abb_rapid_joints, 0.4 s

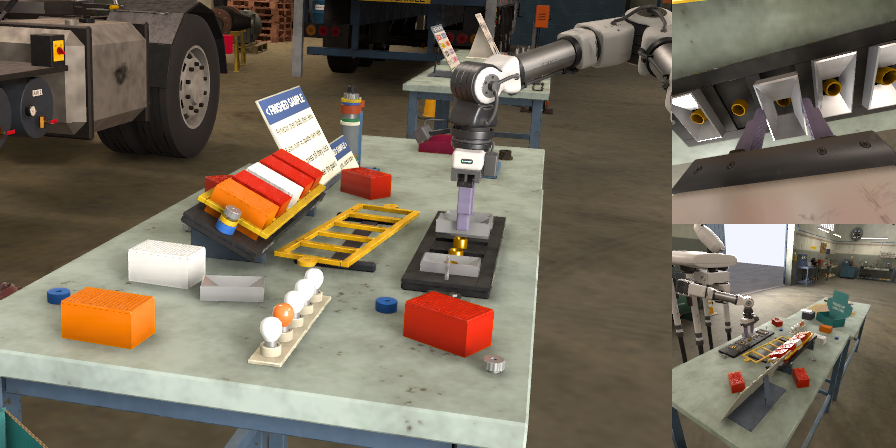R joints 82 109 -92 130 -77 76 46, 593 -108 61, 1 0 -100, -1 -100 0, 49. Torso joints 627. Base. Camera 491 1375 427, 20 -95 -25, -97 -22 4
MoveAbsJ [82.5,109.0,-92.4,129.8,-76.9,75.8,45.8], vmax, fine, tool0;
g_MoveTo 49.1;
Set_torso [626.7];
Set_base [0.0,0.0,0.0];

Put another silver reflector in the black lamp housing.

MoveAbsJ [82.0,108.7,-93.0,129.4,-77.3,75.6,45.7], vmax, fine, tool0;
g_MoveTo 45.2;
Set_base [0.2,-0.1,0.0];
